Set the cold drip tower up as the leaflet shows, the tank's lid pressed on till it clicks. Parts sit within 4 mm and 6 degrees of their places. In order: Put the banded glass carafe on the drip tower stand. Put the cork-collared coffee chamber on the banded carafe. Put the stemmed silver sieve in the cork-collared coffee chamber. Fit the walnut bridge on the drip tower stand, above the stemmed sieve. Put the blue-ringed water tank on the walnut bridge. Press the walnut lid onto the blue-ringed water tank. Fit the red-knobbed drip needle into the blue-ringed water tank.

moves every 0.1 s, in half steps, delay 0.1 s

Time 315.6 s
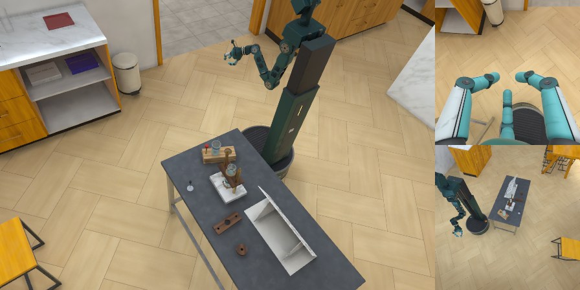C553 R545859724451580534586541530034t500475653i522513652m478512652e624863679

B556505579
B554504578
B553504576
B551504573
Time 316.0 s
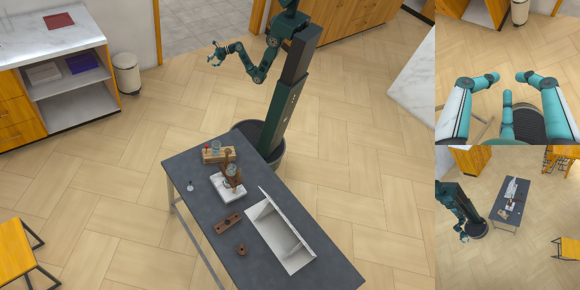C553 R514859714444580521577540550034t500475653i522513652m478512652e602863690

B549504570
B545504565
B541503559
R503498499 B538503553
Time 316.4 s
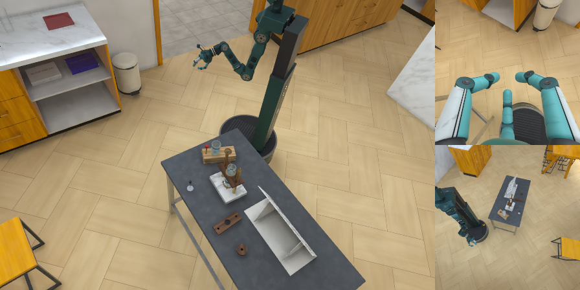C553 R489860700441580508564540565034t500475653i522513652m478512652e582863695

B534503548
B529502542
B525502533
R502498501 B520502526
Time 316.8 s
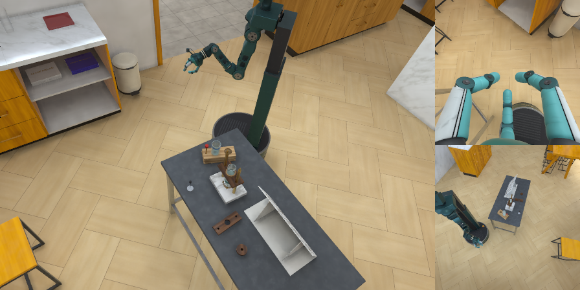C553 R475859687440580500554540574034t500475653i522513652m478512652e568863695

B515501519
B510501513
R501500503 B505501507
B503501504
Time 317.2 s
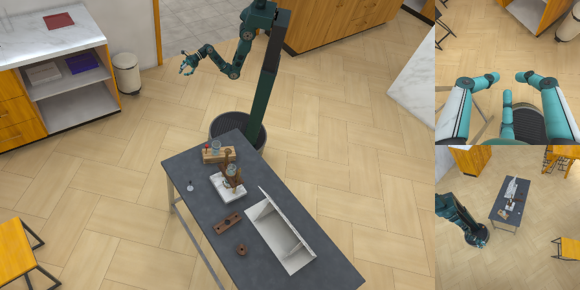C553 R469859682440580497550540577034t500475653i522513652m478512652e563863696

B505501504
B510501507
B515501509
B520501509
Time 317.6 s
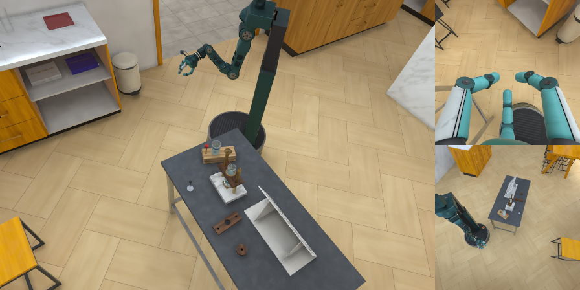C553 R467859680440580495548541578034t500475653i522513652m478512652e559863696

B525501510
R500500500 B530501510
B535501511
B540501513
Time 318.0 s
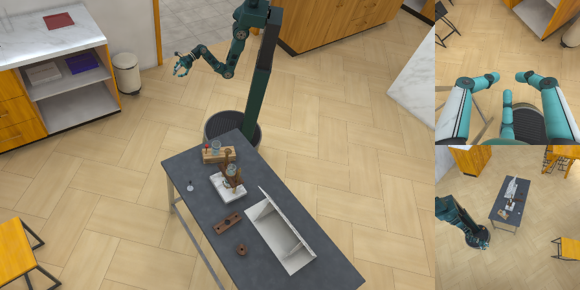C553 R456859676440580492544541580034t500475653i522513652m478512652e546863697

B543501515
B547501518
B552500521
B555500523
